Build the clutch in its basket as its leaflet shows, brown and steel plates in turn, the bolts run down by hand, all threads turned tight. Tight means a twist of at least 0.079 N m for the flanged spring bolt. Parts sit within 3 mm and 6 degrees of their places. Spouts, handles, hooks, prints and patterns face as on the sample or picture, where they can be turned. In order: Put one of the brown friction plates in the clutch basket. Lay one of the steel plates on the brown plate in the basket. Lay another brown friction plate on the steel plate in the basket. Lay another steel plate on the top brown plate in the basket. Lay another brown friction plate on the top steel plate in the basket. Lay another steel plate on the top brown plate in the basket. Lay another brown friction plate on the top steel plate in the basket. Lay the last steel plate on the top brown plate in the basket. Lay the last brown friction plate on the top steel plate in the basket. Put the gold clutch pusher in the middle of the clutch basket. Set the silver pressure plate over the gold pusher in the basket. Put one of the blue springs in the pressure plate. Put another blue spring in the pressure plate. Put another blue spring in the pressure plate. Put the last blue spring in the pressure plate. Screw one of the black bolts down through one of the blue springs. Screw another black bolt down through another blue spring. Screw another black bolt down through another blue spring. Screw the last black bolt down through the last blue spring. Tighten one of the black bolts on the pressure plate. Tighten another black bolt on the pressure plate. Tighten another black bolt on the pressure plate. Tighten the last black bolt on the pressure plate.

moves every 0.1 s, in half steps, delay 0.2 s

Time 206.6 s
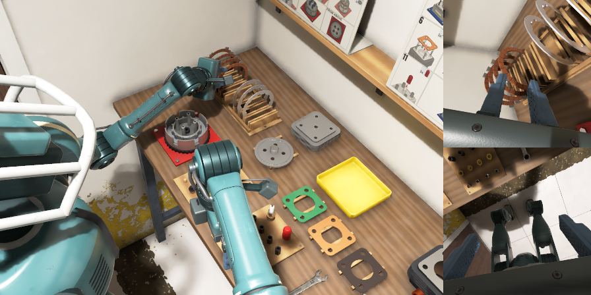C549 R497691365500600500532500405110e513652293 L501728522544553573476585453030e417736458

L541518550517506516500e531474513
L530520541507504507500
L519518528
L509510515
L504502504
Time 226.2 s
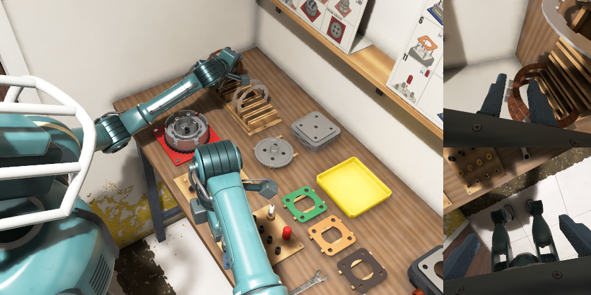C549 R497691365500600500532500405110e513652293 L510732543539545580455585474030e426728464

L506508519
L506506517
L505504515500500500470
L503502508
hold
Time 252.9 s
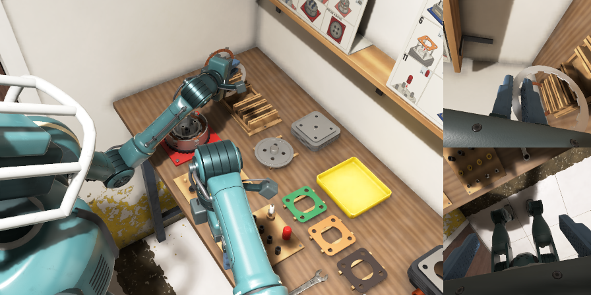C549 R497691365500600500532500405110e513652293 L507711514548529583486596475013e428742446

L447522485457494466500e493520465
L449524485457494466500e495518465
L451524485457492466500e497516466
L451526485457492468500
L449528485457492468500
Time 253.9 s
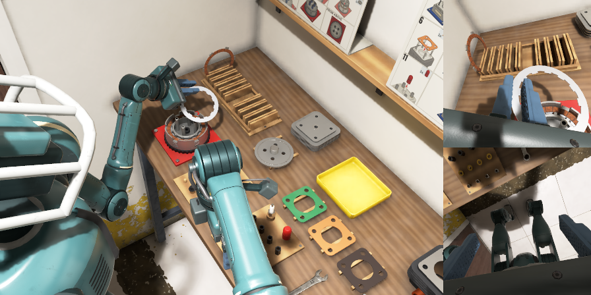C549 R497691365500600500532500405110e513652293 L479725505567550556540539417013e425752427

L459544486463494470500
L473548491476496481500
L486548497489498493500
L496542498
L500534498
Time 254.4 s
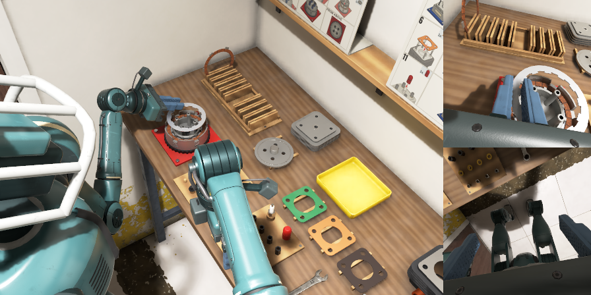C549 R497691365500600500532500405110e513652293 L469738502576547544550502413013e422754415

L500520500
hold
hold
hold
L500502500498502500500
L500504500
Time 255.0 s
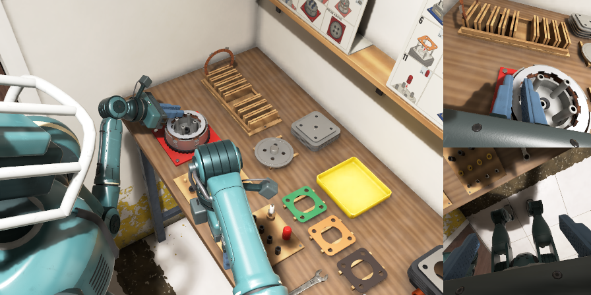C549 R497691365500600500532500405110e513652293 L468743502576548544550502413013e422755412

L500506500
L500506500
hold
L500502500500500500510
L500502500500500500504
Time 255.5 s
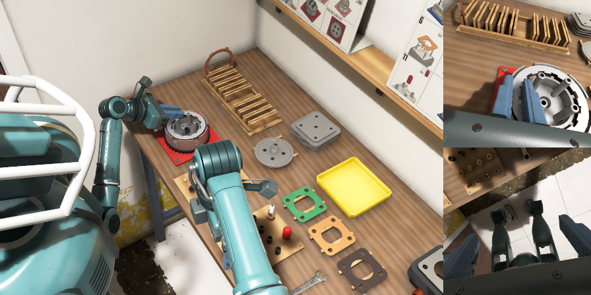C549 R497691365500600500532500405110e513652293 L469744502576548543549501413013e421755412

hold
hold
hold
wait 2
L500486500
L502470500500500500513
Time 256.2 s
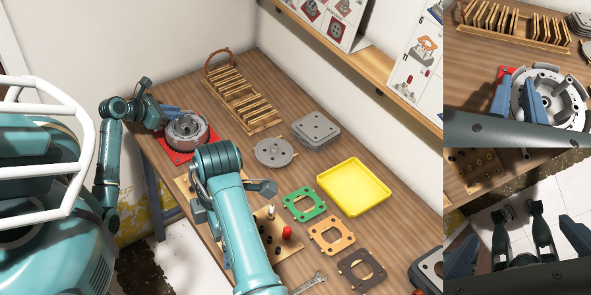C549 R497691365500600500532500405110e513652293 L468745502576548543549501413017e421755412

L505454509507502507500
L512450519515506514500
L521462532522508524500
L528476543529510531500
L531482547535514536500
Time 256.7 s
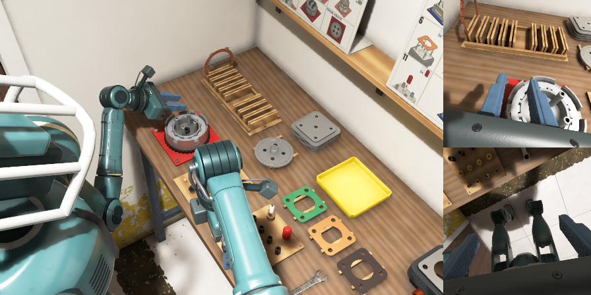C549 R497691365500600500532500405110e513652293 L471735505573551545545514412030e423753422

L531482547537514536500e484484561
L530484545535512536500e484482559
L530486545535512536500
L532488545535514534500
L531490547535514534500
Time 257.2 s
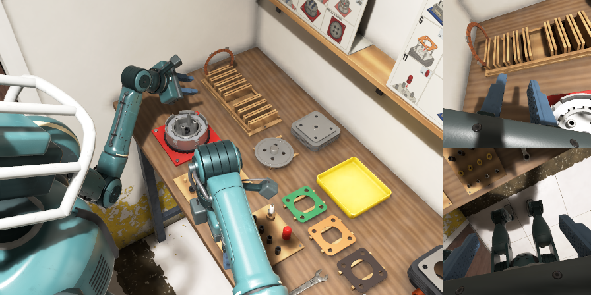C549 R497691365500600500532500405110e513652293 L479731517561557554526550417030e420750435

L531490547535512536500
L532490545535512536500
L532492545535514536500
L531492547535514534500
L531494547535514534500
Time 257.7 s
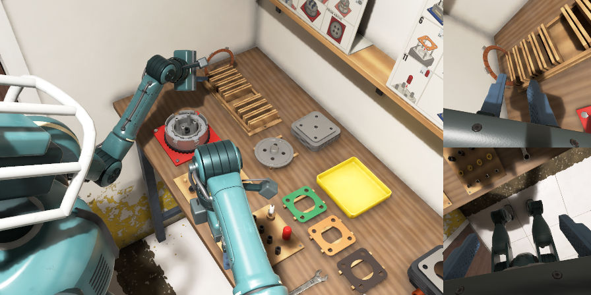C549 R497691365500600500532500405110e513652293 L487728529549556566495578437030e419743448

L533494548533512533500e502468538
L537498552531512533500
L538504558527510529500
L535514556520508520500
L531518551513506511500
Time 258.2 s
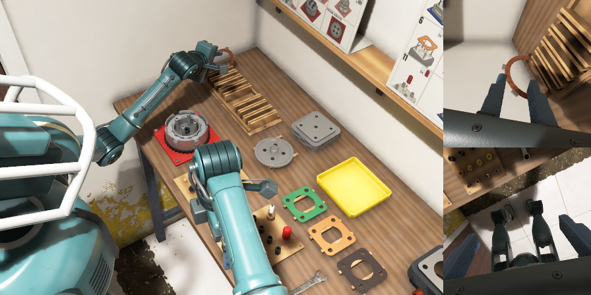C549 R497691365500600500532500405110e513652293 L497727543540549577462586466030e420735459

L522518540
L515514526
L509508511
L504502502
hold
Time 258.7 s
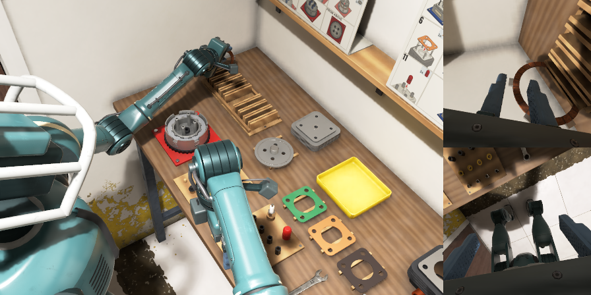C549 R497691365500600500532500405110e513652293 L503731555539545580455585474030e427728463

L500500500500500500500
hold
L503504506
L505506513
L506506519
L506506519
L506506517
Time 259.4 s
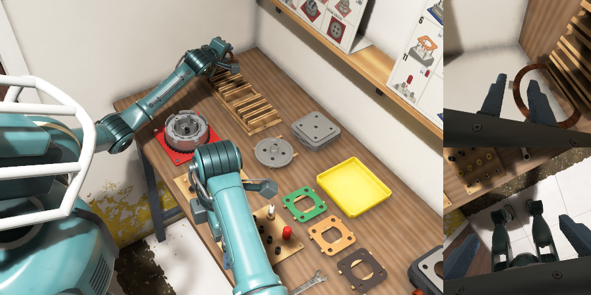C549 R497691365500600500532500405110e513652293 L503732556539545580455585474030e428727463

L505506515502500500470
hold
hold
L500500500
hold
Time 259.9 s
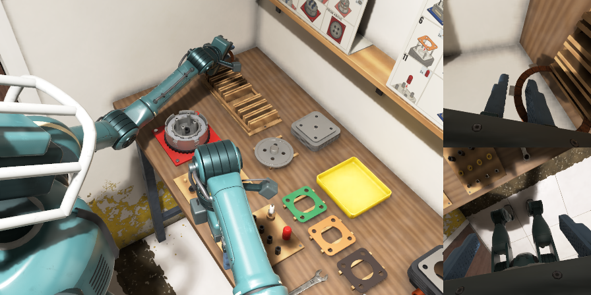C549 R497691365500600500532500405110e513652293 L505733560539545580455585474017e431724464

hold
L500498500
L500486500
L500468500
L494450497
L487440493
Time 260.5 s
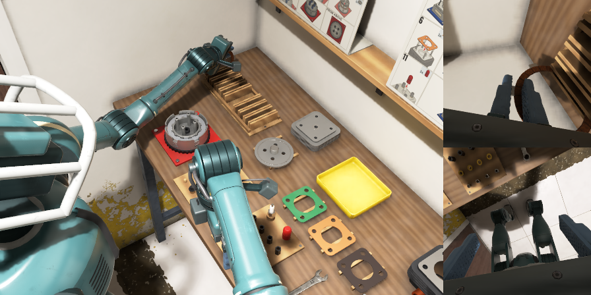C549 R497691365500600500532500405110e513652293 L505733560539545580455585474015e431724464

L469432485e473498513
L452432475498500498500e458504514
L442442462491498491500e453514505
L439456452483494484500e458522496
L447480444476490475500e471532485
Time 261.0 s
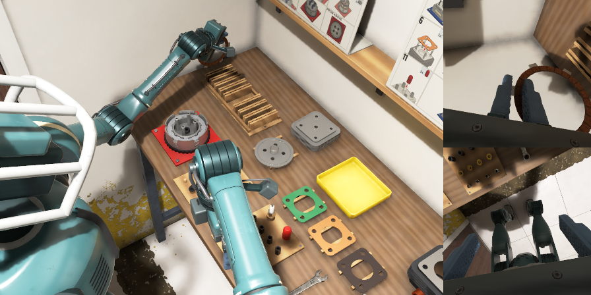C549 R497691365500600500532500405110e513652293 L497715556540545580456586473015e423724467

L460502442469488467500
L468518442463486464500
L471522445463486464500
L473524445463486464500
L475524445463486464500
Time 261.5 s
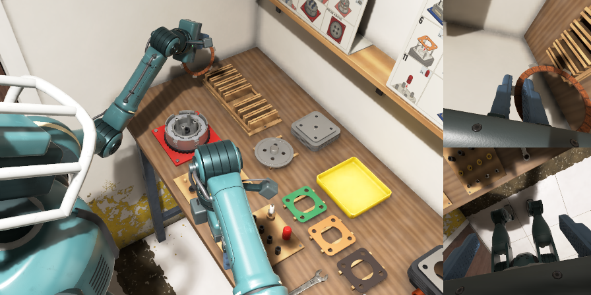C549 R497691365500600500532500405110e513652293 L486712542545552572479585452015e420732462

L476524443464486462500e507536454
L476526443464486462500
L475528445463486464500
L475532445463488464500
L475536445463488464500
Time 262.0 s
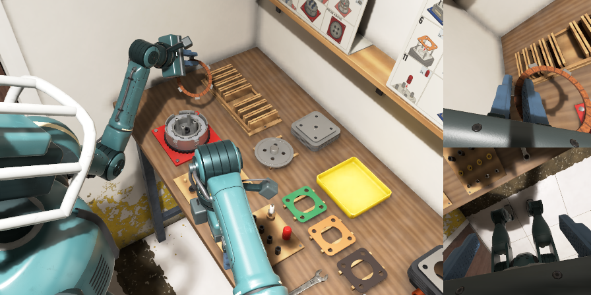C549 R497691365500600500532500405110e513652293 L478718525557557559517563424015e423743447

L475540445465486464500
L475542445465486464500
L475542445465488464500
L479542450467490469500e505518428
L482542458471490473500e501514434
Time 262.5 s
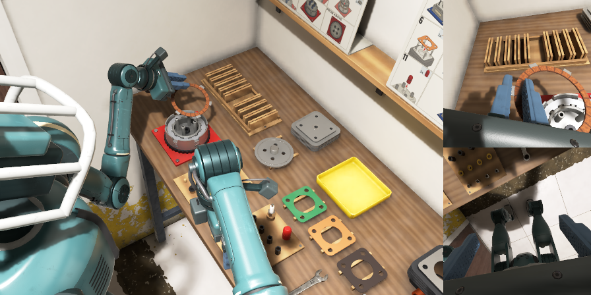C549 R497691365500600500532500405110e513652293 L471728511570552548542525413015e427751427

L487544473482494482500
L493546487493498491500
L498540498
L502532500
L502518500
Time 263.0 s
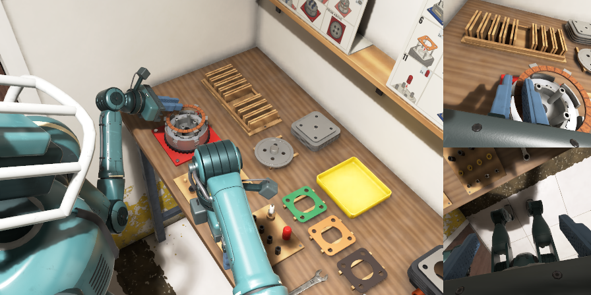C549 R497691365500600500532500405110e513652293 L468739503577547544549501413015e426753415

hold
hold
hold
L498502500
L498506500502500502500
L498508500
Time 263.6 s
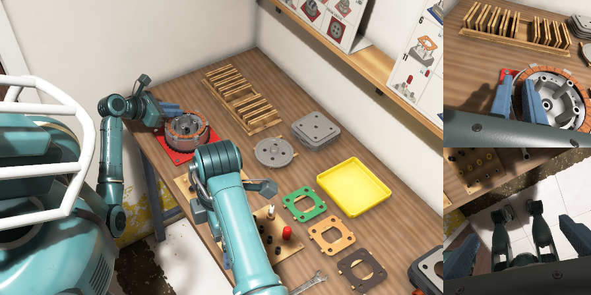C549 R497691365500600500532500405110e513652293 L468743503576547544549501413015e425754413

L500506500
L500504500
L500504500500500500510
L500502500500500500505
hold
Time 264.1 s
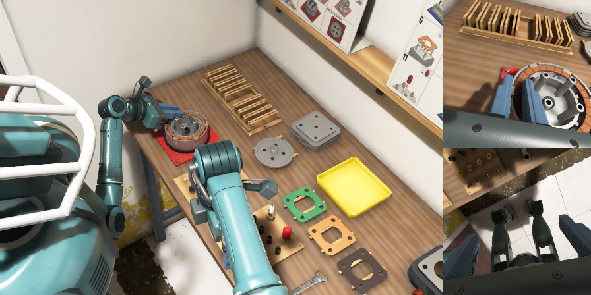C549 R497691365500600500532500405110e513652293 L468745503576548544549502413015e425754412

hold
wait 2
L500484500
L500466498500500500510
L503450494502506502500
L507444487508514505500
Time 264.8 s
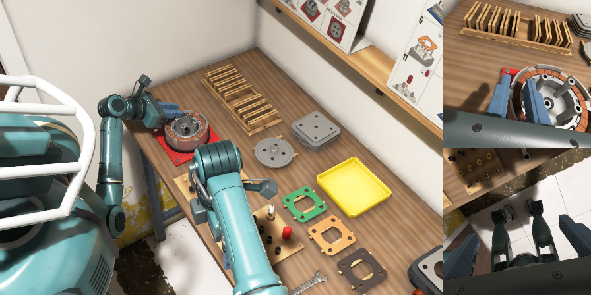C549 R497691365500600500532500405110e513652293 L468742503576548544549502413020e425754413

L515460473513528509500
L522484462519540514500
L525498456522546516500
L523500454523548514500
L523500454523548514500
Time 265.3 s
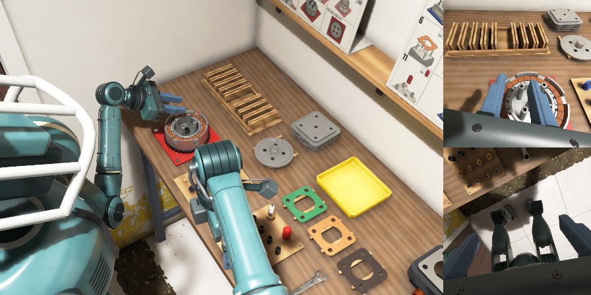C549 R497691365500600500532500405110e513652293 L471733496581550531527516405030e423753420

L523500456522548516500e469498533
L521500456522546516500e451496545
L521498456522546516500e434492556
L521498456520546516500e431482563
L519500456520548516500e441474566
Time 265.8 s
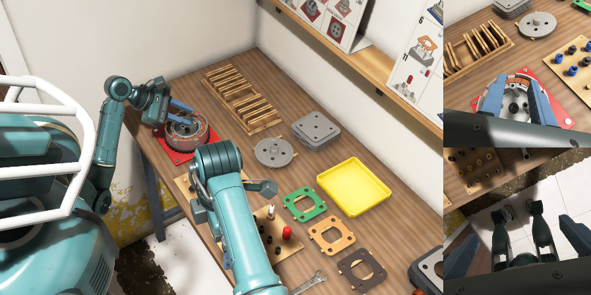C549 R497691365500600500532500405110e513652293 L477733484581559507481537409030e414753428

L518502458523548514500e457470564
L518500458523546514500e467464565
L518498458522546516500e477458566
L518500458522546516500e483452569
L518500458520546516500e500454562
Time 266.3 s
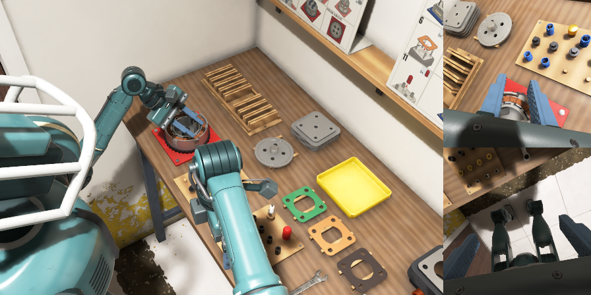C549 R497691365500600500532500405110e513652293 L483734472569572487439547436030e399747446

L518500458520548516500e508450561
L518498460523548514500e514444560
L518500462523546514500e518438558
L516500461520546516500e529440551
L516498461520546516500e540442542
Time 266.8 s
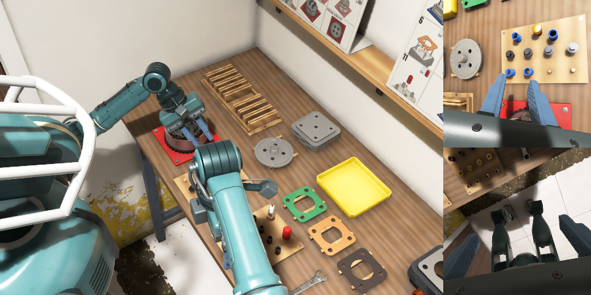C549 R497691365500600500532500405110e513652293 L488734459546586478411544484030e400729466

L516498461522548516500e549444537
L518500462522548516500e555448530
L516500461522546516500e562454518
L516500461522546516500e563460510
L518500464520546516500e568464503
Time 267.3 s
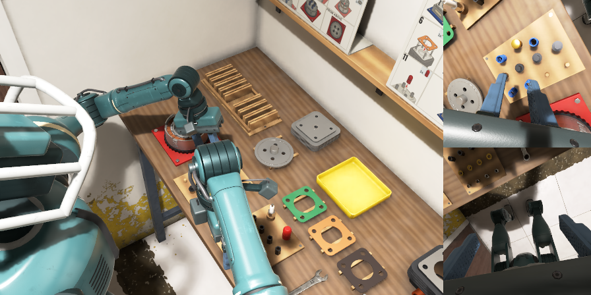C549 R497691365500600500532500405110e513652293 L491734450524595481408529527030e411717474

L518500464520546516500e568464499
L518500464522548516500e569462493
L515502467523544514500e563462490
L512522477515532512500e541470494
L507546487509520507500e516482500
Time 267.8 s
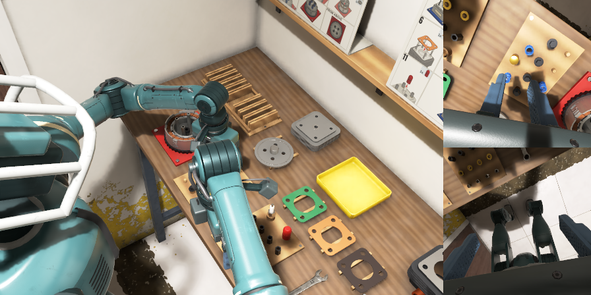C549 R497691365500600500532500405110e513652293 L496734441504600495427506568030e429707475

L503552494e500496502
L500548498
L500540500
L500532500
L500518500500500500500
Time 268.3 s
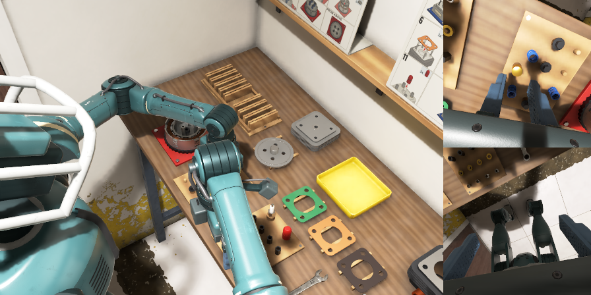C549 R497691365500600500532500405110e513652293 L497746438499600501436498577030e434703474

L500506500
hold
hold
L498508500
L496518498
L496524498
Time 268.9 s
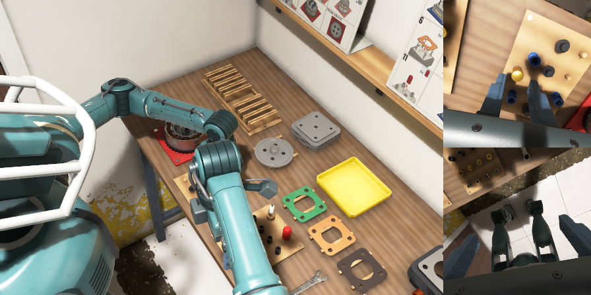C549 R497691365500600500532500405110e513652293 L497750438499600501436499577030e433705474

L498524500
L500522500
L500518500500502500470
L500510500
L500502500500500500500
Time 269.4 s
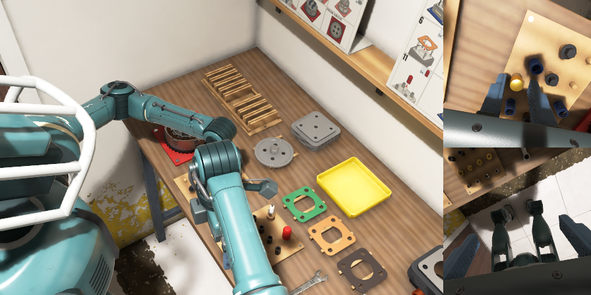C549 R497691365500600500532500405110e513652293 L497756438499600501436499577025e432708473

hold
L500498500
L500486500
L500470502
L493454513
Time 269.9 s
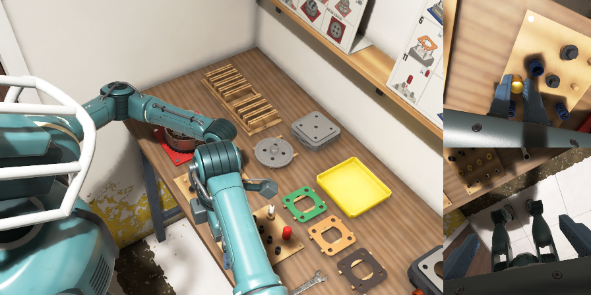C549 R497691365500600500532500405110e513652293 L497756438499600501436499577017e432708473

L485444529500502500500
L474446554500506500500
L466454575500508500500
L461462587500508502500
L461468591500508502500
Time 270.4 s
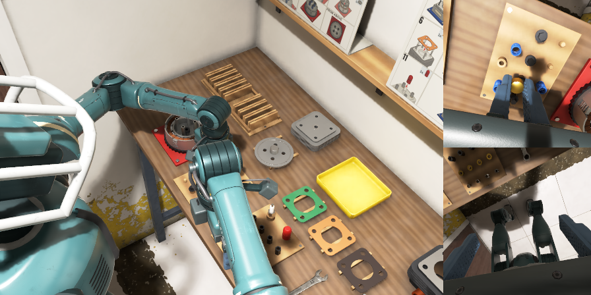C549 R497691365500600500532500405110e513652293 L492742449499600501439499579017e425700479

L459476592500508500500
L459482592500508500500
L459488592500510500500e438464512
L459496592502510500500
L459498586502508500500
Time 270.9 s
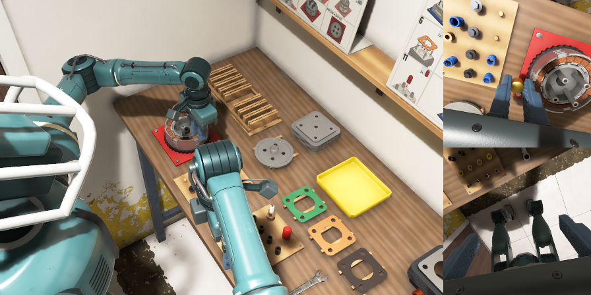C549 R497691365500600500532500405110e513652293 L482736471499600500445499583017e411694483

L464502575500506502500
L477510552500504502500
L489518527
L497516510502502500500
L500510502
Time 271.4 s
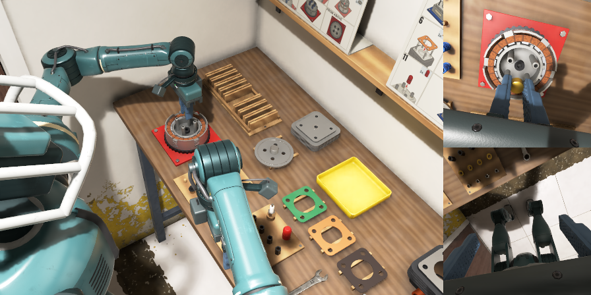C549 R497691365500600500532500405110e513652293 L473737490499600500450499587017e400688484

L500504500
hold
hold
L498510498
L494520495498500498500
L494528497
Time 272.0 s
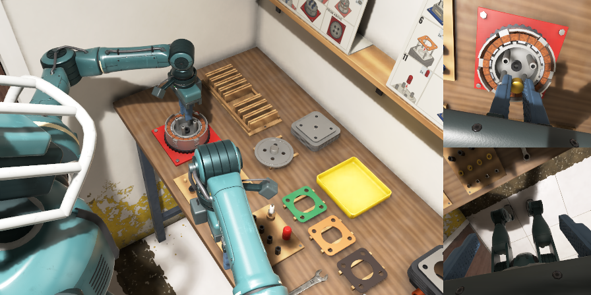C549 R497691365500600500532500405110e513652293 L473739490499600501451498587017e399688484

L496532498
L498532500
L500526500
L500516500
L502508500
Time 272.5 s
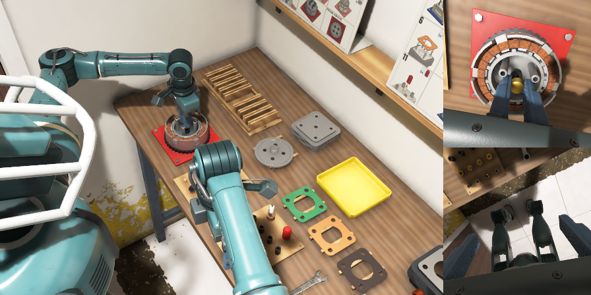C549 R497691365500600500532500405110e513652293 L472747490500600500451500587017e397689483

hold
L500500500
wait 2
L500500500
L500502500
L500504498502500500500
L500508498
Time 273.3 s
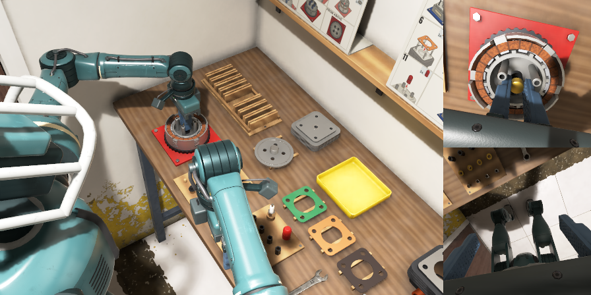C549 R497691365500600500532500405110e513652293 L472748490500600500451500587017e397690483

L500508498
L500510500
L500510500
L500508500
L500506500
